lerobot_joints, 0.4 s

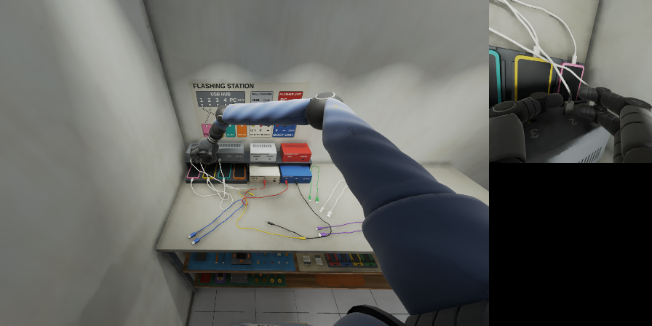R joints 91 17 -105 75 -46 15 66, 932 134 130, 8 51 -86, 1 86 51, 22, tips 0 -23 159, 15 21 160, -15 21 160. Torso joints 758. Base. Camera 143 -17 763, 75 -11 -65, -15 -99 0
{"j1.pos": 91.1, "j2.pos": 16.7, "j3.pos": -105.3, "j4.pos": 74.6, "j5.pos": -46.1, "j6.pos": 15.4, "j7.pos": 65.6, "grip.pos": 14, "thumb_x.pos": 0.0, "thumb_y.pos": -23.4, "thumb_z.pos": 159.0, "index_x.pos": 15.2, "index_y.pos": 21.0, "index_z.pos": 160.3, "middle_x.pos": -15.2, "middle_y.pos": 21.3, "middle_z.pos": 160.0, "t1.pos": 757.9, "forward.pos": 0.0, "left.pos": 0.0, "turn_left.pos": 0.0}

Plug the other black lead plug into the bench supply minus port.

{"j1.pos": 91.1, "j2.pos": 16.6, "j3.pos": -105.3, "j4.pos": 74.6, "j5.pos": -46.1, "j6.pos": 15.3, "j7.pos": 65.6, "grip.pos": 15, "thumb_x.pos": 0.0, "thumb_y.pos": -23.2, "thumb_z.pos": 158.9, "index_x.pos": 15.2, "index_y.pos": 22.0, "index_z.pos": 160.3, "middle_x.pos": -15.2, "middle_y.pos": 22.7, "middle_z.pos": 159.9, "t1.pos": 757.9, "forward.pos": -0.1, "left.pos": 0.0, "turn_left.pos": 0.0}
